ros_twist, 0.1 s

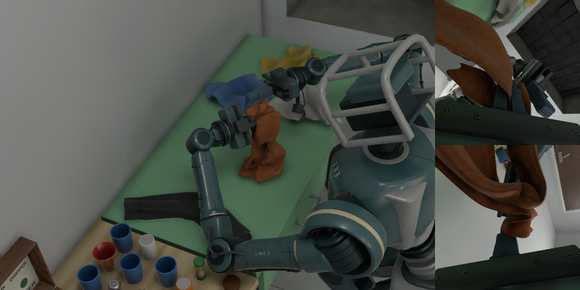R 431 -132 1016, 53 85 5, -84 51 22, 0. L 395 -134 965, -48 -87 -10, 51 -36 78, 4. Base. Camera -221 1115 2174, 38 -62 -68, -89 -46 -8

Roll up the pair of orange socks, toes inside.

right_twist: {linear: {x: 0.000, y: 0.000, z: 0.000}, angular: {x: 0.00, y: 0.00, z: 0.00}}
right_gripper: {position: 0.000}
left_twist: {linear: {x: 0.015, y: -0.013, z: 0.001}, angular: {x: -0.23, y: -0.24, z: 0.02}}
left_gripper: {position: 0.000}
cmd_vel: {linear: {x: 0.000, y: 0.000}, angular: {z: 0.00}}
